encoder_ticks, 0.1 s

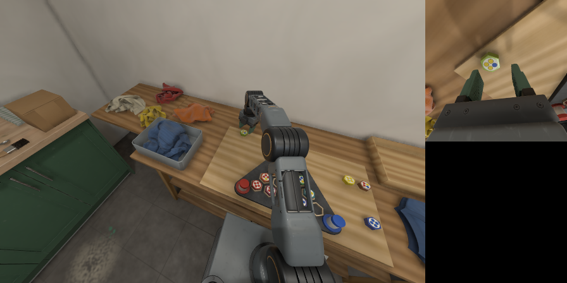R joints -22 54 53 0 74 49, 622 224 74, -2 -1 -100, -46 -89 1, 56. Torso joints 511. Base. Camera 13 195 635, 60 23 -76, 36 -93 0
1801,2667,2650,2047,2885,2609,56,511,0,0,2048

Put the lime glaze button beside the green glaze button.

1796,2707,2612,2047,2878,2620,56,511,0,0,2048
